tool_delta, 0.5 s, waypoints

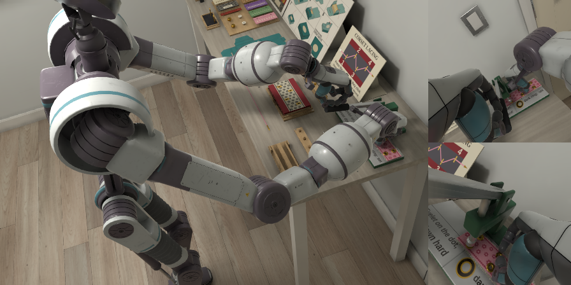R 393 1271 1110, -8 99 10, 81 0 59, 1, tips 24 42 134, 27 72 136, 9 55 82. L 217 1090 1132, 1 100 -1, -97 0 -26, 0, tips 24 -48 132, 28 -65 135, 9 -55 85. Base. Camera 1293, -12 72 68, 99 17 0

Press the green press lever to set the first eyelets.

R500500500500500500499t500504498i500497498m500500500 L500512546500500500501t501498500i500502499m500500501 B500500500
